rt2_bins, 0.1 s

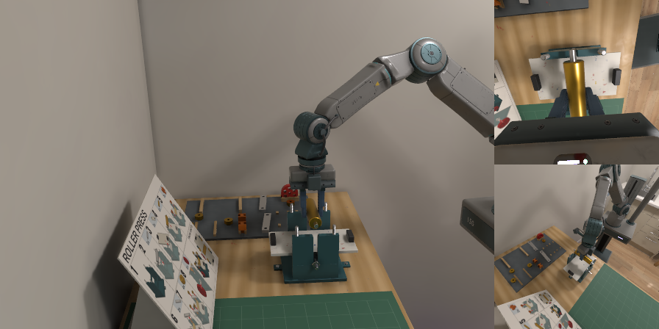R 639 -26 165, 0 2 -100, -99 11 0, 31. Base. Camera 941 1141 753, -11 -93 -35, -99 13 -4

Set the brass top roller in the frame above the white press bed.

0 128 128 124 128 128 128 208 128 128 128
